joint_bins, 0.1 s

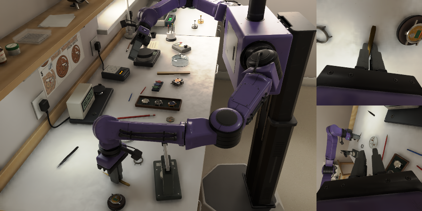R joints 103 51 81 110 109 35 23, 533 -15 1117, 30 81 -50, 40 -58 -71, 18. L joints 68 59 113 70 43 109 123, 568 461 912, 0 0 -100, 51 86 0, 10. Torso joints 770. Base. Camera 390 1121 1674, 3 -81 -58, -100 -1 -4

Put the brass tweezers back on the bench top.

128 128 128 128 128 128 128 48 128 128 128 128 128 128 128 0 128 128 128 128
